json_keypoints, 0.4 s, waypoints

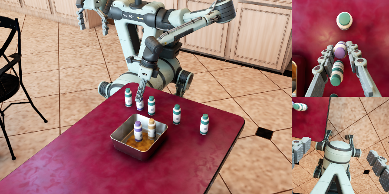R 479 46 1044, 0 0 -100, 0 -100 0, 116. L 519 300 822, 9 -24 -97, -94 -34 0, 28. Camera 1372 899 1519, -69 -46 -56, -54 84 -2
{"right": {"points": [479.2, 45.4, 1163.8, 479.2, 113.5, 1043.9, 479.2, -22.5, 1043.8]}, "left": {"points": [508.6, 329.5, 938.2, 496.8, 292.3, 822.2, 541.6, 308.5, 822.3]}}

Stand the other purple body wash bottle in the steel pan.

{"right": {"points": [479.0, 45.3, 1163.9, 479.0, 113.4, 1044.0, 479.0, -22.6, 1043.9]}, "left": {"points": [519.4, 334.8, 1017.5, 514.4, 297.1, 901.6, 553.1, 317.5, 901.6]}}
